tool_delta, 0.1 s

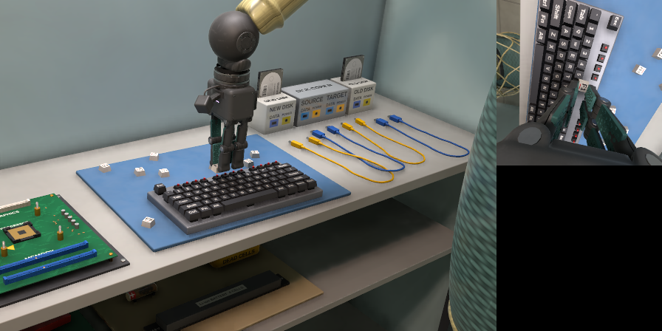R 4 537 1153, 2 100 0, -56 1 83, 15. Base. Camera 616, 4 43 90, 100 -8 0

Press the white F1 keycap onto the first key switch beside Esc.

R545515503499501498493 B500500500
